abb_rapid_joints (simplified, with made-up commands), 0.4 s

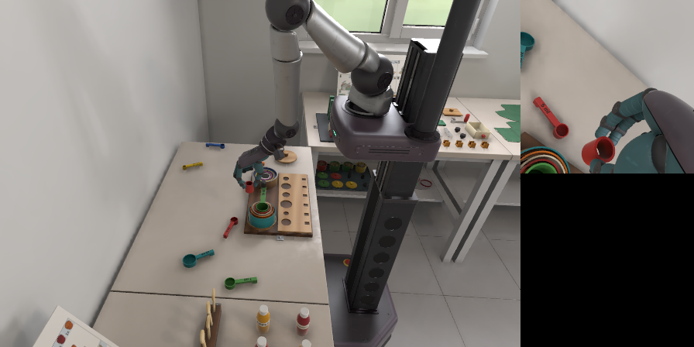R joints -28 56 -14 133 1 -43 19, 409 77 153, 0 0 -100, 100 6 0, 20, tips 15 29 124, 24 64 125, 6 65 125, -10 43 56, -22 42 50. Torso joints 890. Base. Camera 348 966 845, 2 -81 -59, -100 -4 2
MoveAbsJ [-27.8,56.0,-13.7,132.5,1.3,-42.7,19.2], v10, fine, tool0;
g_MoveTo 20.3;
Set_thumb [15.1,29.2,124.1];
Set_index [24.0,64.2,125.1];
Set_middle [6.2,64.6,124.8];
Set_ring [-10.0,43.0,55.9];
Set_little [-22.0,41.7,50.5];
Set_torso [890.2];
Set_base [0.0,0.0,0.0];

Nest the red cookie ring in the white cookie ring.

MoveAbsJ [-10.9,58.2,-19.5,136.6,-10.4,-50.5,23.2], v300, fine, tool0;
g_MoveTo 5.2;
Set_thumb [16.8,41.0,120.5];
Set_index [22.9,57.4,123.3];
Set_middle [6.4,58.8,123.0];
Set_ring [-10.1,43.2,55.8];
Set_little [-21.6,41.8,50.4];
Set_base [-0.1,0.1,0.0];
